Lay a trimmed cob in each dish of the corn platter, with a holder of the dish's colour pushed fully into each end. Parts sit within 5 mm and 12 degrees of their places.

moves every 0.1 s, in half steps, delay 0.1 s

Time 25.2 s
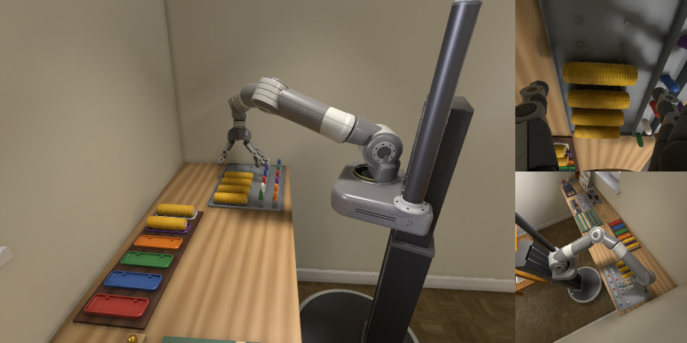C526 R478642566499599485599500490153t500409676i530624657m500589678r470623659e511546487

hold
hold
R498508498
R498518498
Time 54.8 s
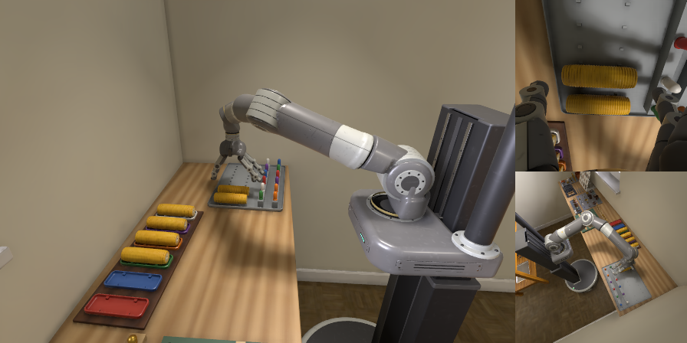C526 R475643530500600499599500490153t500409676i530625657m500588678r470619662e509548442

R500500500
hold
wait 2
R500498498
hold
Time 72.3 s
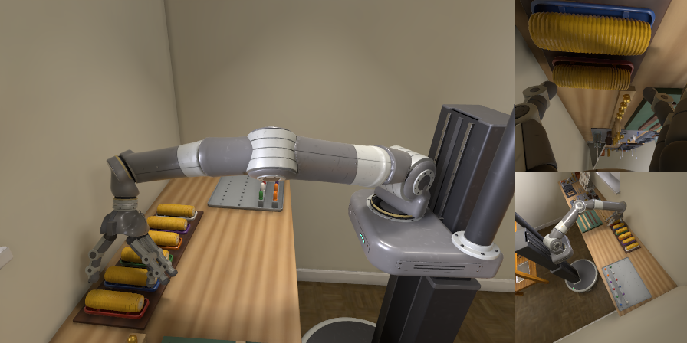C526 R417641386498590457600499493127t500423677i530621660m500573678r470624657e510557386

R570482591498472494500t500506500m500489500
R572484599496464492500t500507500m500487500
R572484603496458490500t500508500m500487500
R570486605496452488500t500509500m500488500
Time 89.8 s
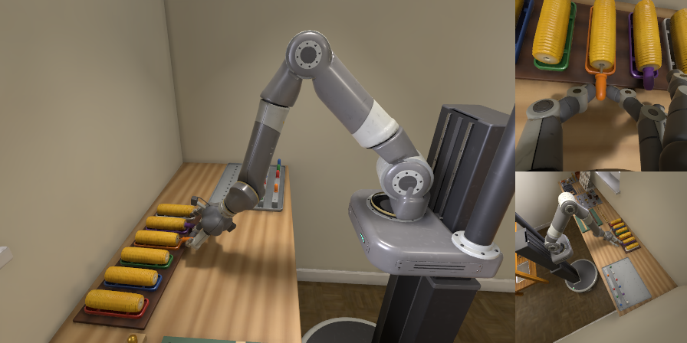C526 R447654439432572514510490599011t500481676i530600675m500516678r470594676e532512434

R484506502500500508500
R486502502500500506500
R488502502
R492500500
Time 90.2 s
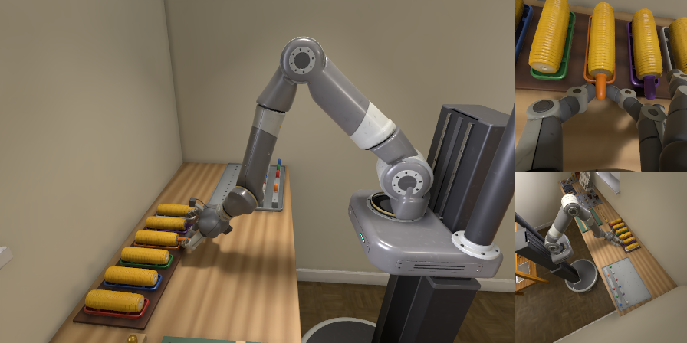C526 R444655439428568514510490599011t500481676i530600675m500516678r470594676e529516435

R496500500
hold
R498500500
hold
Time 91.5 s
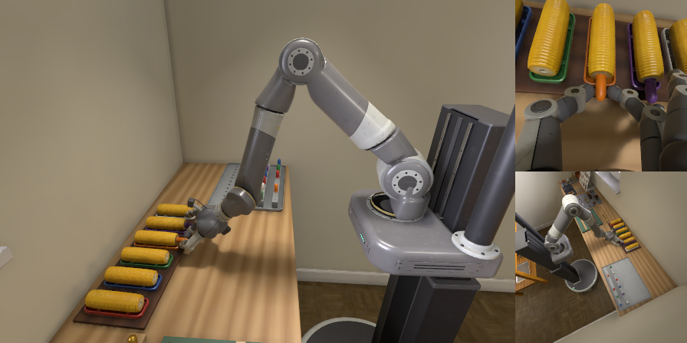C526 R443655439428568514510490599019t500478676i530600675m500519678r470594676e528516435

Ri500514491r500517490
R500498500i500514489r500516489
R502492500i500510492r500513490
R506484498i500505496r500509493
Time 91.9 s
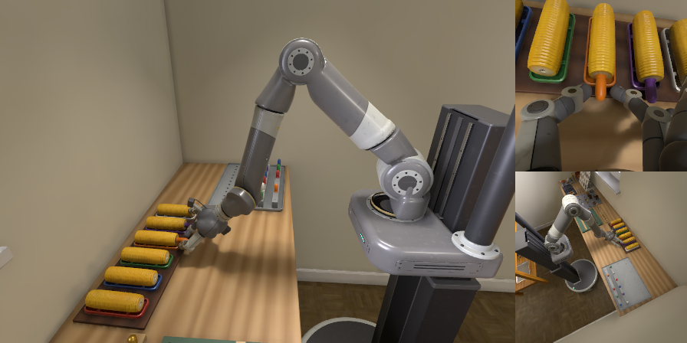C526 R443655439428568515510490599027t500474676i530618663m500524678r470615665e528516435

R514470498i500505496r500505496
R522458502500500498500i500503497
R533448527502496492500
R545448553506492484500i500502498
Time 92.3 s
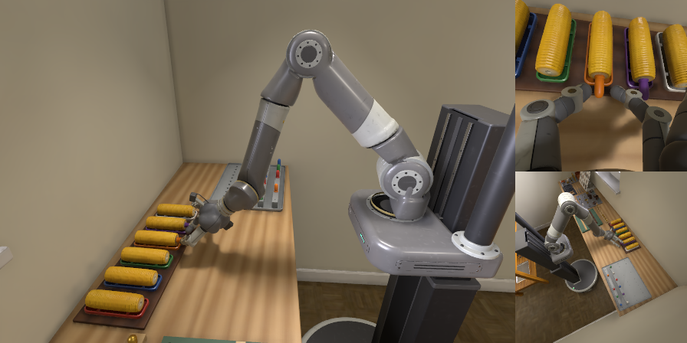C526 R445649439428568515510490599027t500474676i530623659m500524678r470625657e533511434

R554458575509488472500i500504496
R556466585511484460500
R554472585513480454500
R554476585515478452500
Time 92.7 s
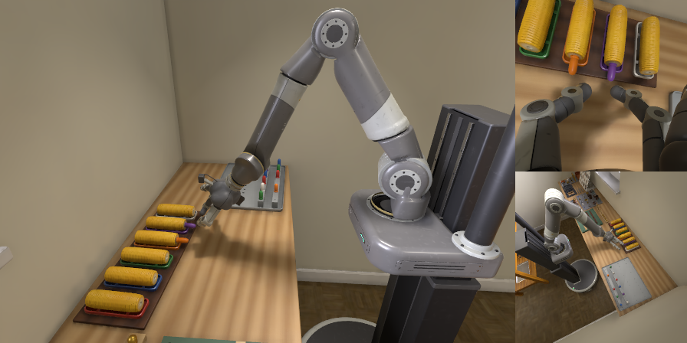C526 R457640454441580513499482598027t500474676i530622660m500524678r470625657e548500436

R554478589515478448500
R556480593517478446500
R556484597517478446500
R556488597517478444500
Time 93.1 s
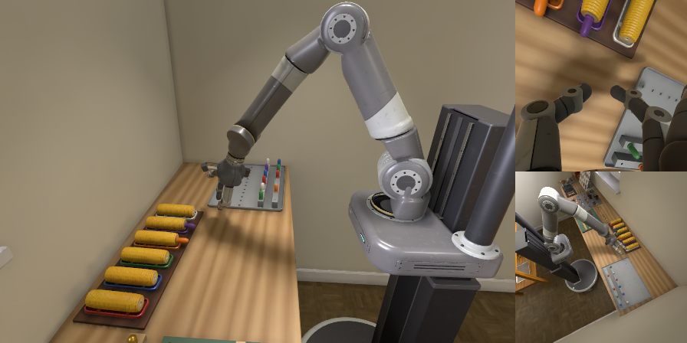C526 R470635473471594516474476594027t500474676i530622660m500524678r470625657e552498434

R556490595519478444500
R556494593519478446500
R556496593517478446500e448538515
R556500595517478446500e444544517
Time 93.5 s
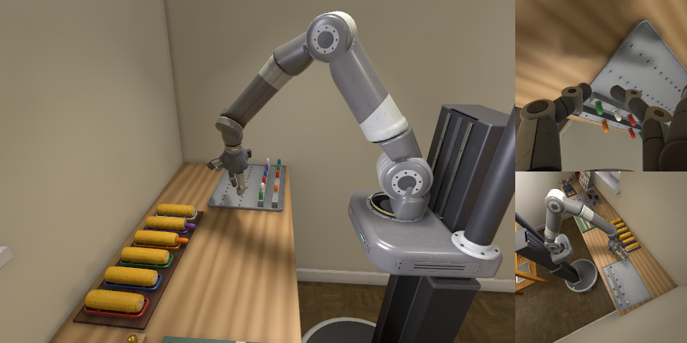C526 R483633494506596526450480584027t500474676i530622660m500524678r470625657e544503436

R556508593519478448500e442550513
R554514585517480450500
R545522569513484460500
R533532553511488472500
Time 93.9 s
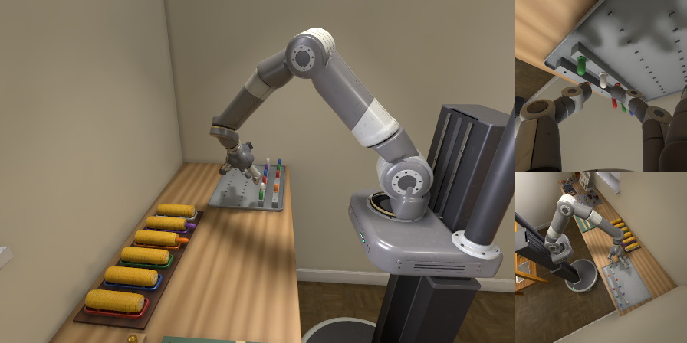C526 R496633514535584540432494573027t500474676i530622660m500524678r470625657e533513440

R521530532508492484500
R510522514
R504512504502498498500
hold
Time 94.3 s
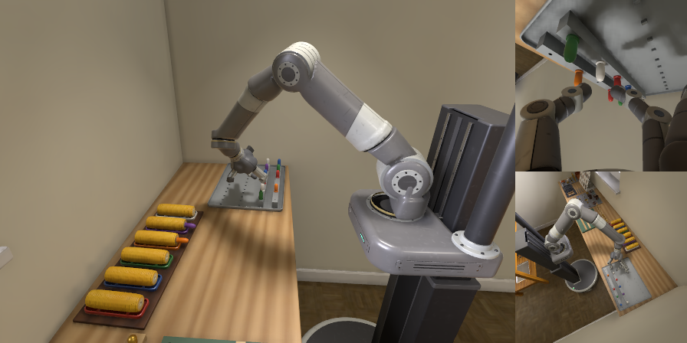C526 R501639522544577547427500569027t500474676i530622659m500524678r470625657e526520441

R500500500
hold
hold
R502506502
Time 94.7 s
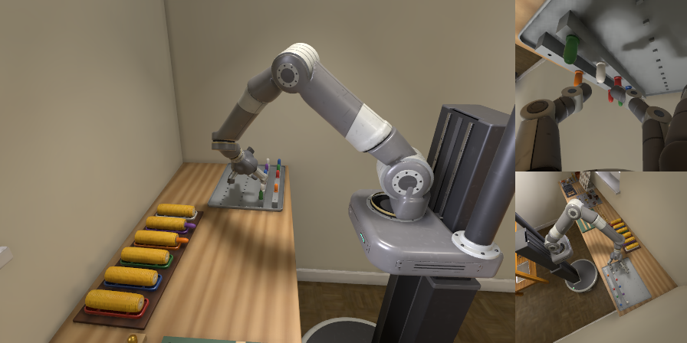C526 R502640522544577547427500568027t500474676i530622660m500524678r470625657e526520441

R506512506
R510522510
R512528512
R512530510
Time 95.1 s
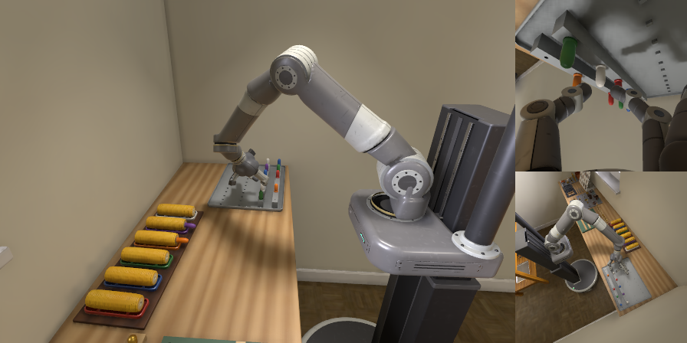C526 R503643523544577547427500569027t500474676i530622660m500524678r470625657e525521442

R510528510t500503500i500503497m500496500
R510520508t500505500m500495500
R506512506m500495500
Rt500505500m500494500
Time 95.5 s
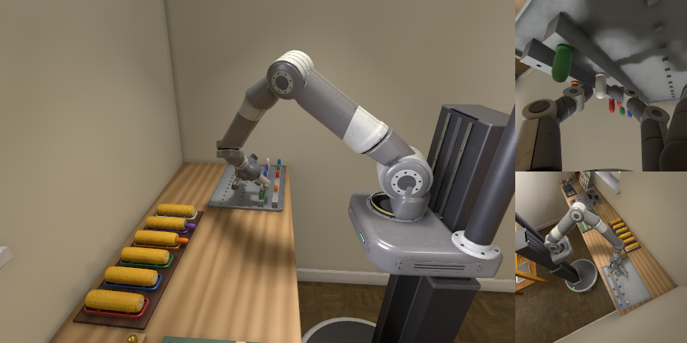C526 R505649525544577547427500568021t500477676i530621660m500520678r470625657e523525444

Rt500505500m500494500
R500500500t500505500m500494500
Rt500501499i500503497m500496498
Rt500504498i500501499m500491496r500498502
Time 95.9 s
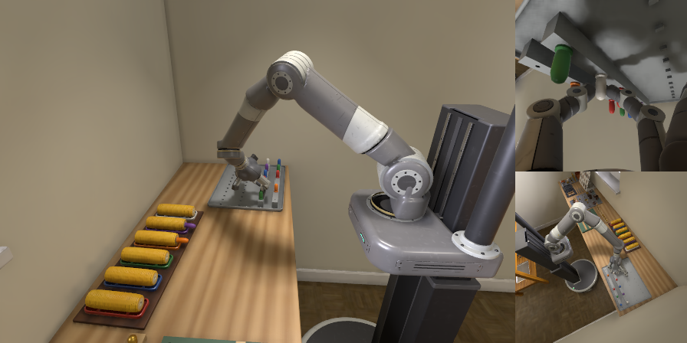C526 R505649526544577547427500568013t500480676i530621660m500517679r470625657e523525444

R500496500t500508497i500497502m500486494r500493506
R500490500t500509496i500494505m500486494r500491508
R500480500t500510496i500493505r500491507
R502470500i500495503m500486494r500491507
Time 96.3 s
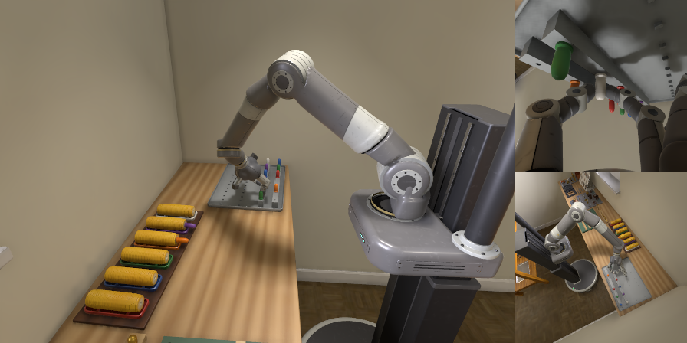C526 R505648526544577547427500568012t500480675i530614666m500515678r470618663e523524444

R502460500t500509497i500496503r500494504
R498452498500502502500i500493504r500497502
R482452482498504508500
R467460465496506516500i500497502r500497502
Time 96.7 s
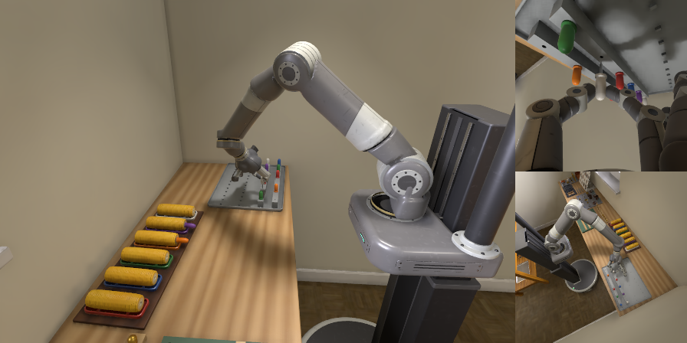C526 R505638525543577547428499569012t500481675i530606671m500515678r470609670e527519442

R455476453491510530500i500495502
R449492449489516540500
R449500447487518548500
R451506447485520554500i500495502
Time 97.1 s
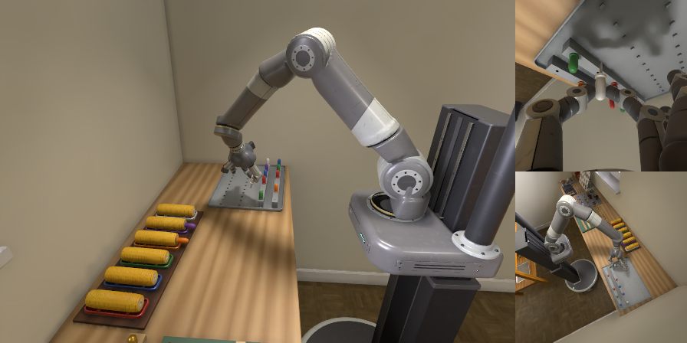C526 R494634514526589538436486576012t500481675i530600674m500515678r470606671e535511440

R451510447485520556500
R451514447485520556500
R449518445483520556500
R449520445483518558500
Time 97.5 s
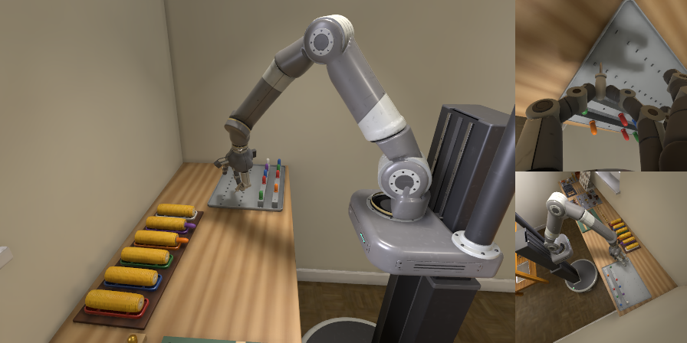C526 R482637502493596526457473586012t500481675i530596675m500515678r470606671e545503441

R451522449485520558500
R451526451485520556500
R455528455485518552500
R461528461487516550500e524524587
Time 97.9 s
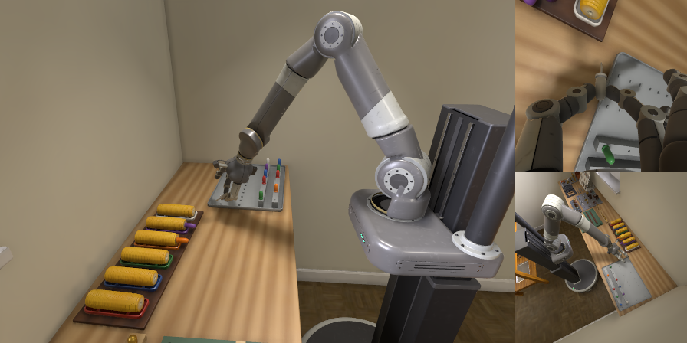C526 R471642491458588520482470594012t500481675i530596676m500515678r470606671e552501448

R461530461487516548500e510540590
R457538457487516548500
R463540467489514542500
R474540481491510532500
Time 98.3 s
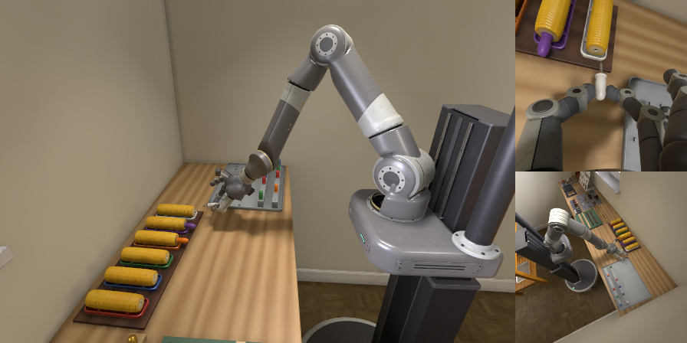C526 R461649482433571520504476597012t500481675i530596676m500515678r470606671e553509466

R482534492494506520500
R490526498496502510500
R494516498
R498506500
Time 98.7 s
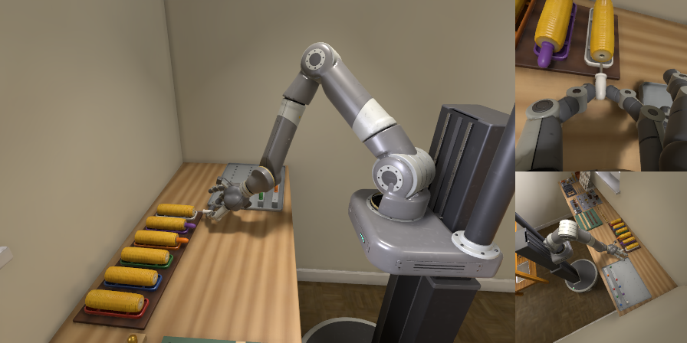C526 R457655481425563520510481598012t500481675i530596676m500515678r470606671e549521477

hold
hold
R494500502
R488500504500502500500
R482500502
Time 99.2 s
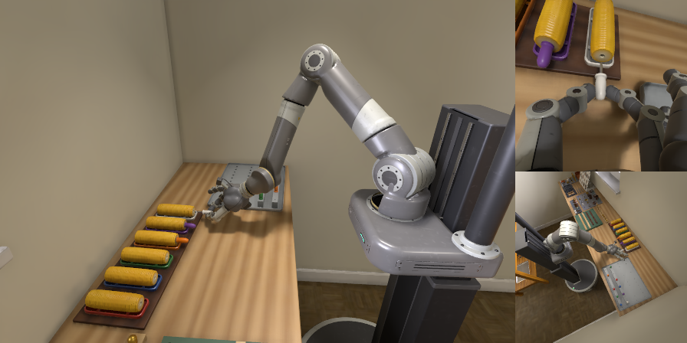C526 R457655481425563520510481598012t500481675i530596676m500515678r470606671e548522477

R480498500
R480498502
R480500504
R480500504
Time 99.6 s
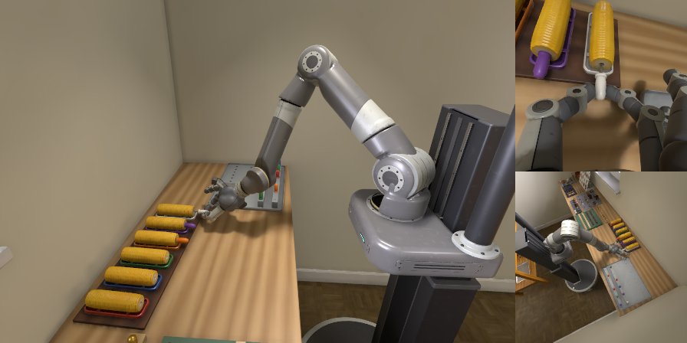C526 R452655481425563521511481598012t500481675i530596676m500515678r470606671e546522476

R480500502
R484500500
R488500500
R492500502
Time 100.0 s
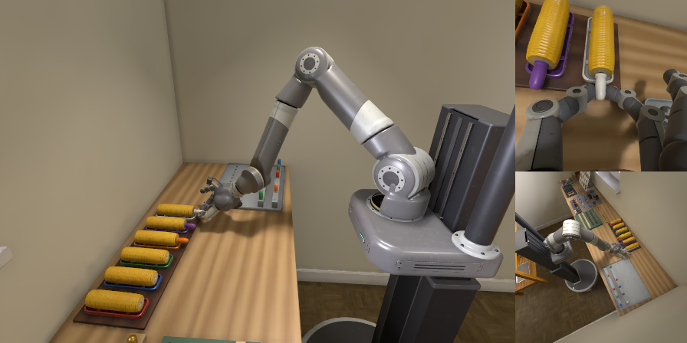C526 R448655482425563520511481598012t500481675i530596676m500515678r470606671e544524476

hold
R498500500
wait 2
Rt500507497i500499501m500490496
R498500500t500502499i500499500m500496499
Rt500499500i500500499m500501500
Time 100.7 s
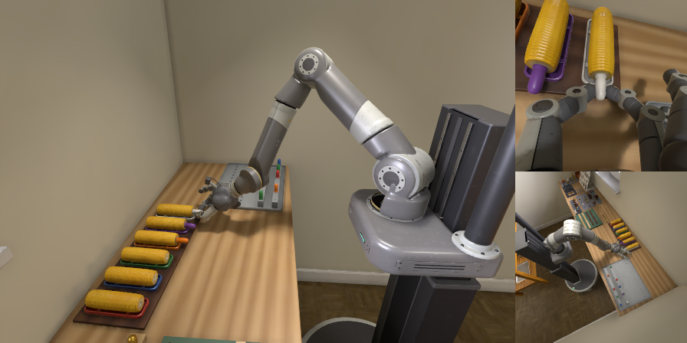C526 R447655482425563521511481598012t500480675i530596676m500515678r470606671e544524475

Rt500498500i500501500m500502500
Rt500497500i500501500m500503500
Rt500496500m500504500
Rt500495500i500514493m500506500r500509494
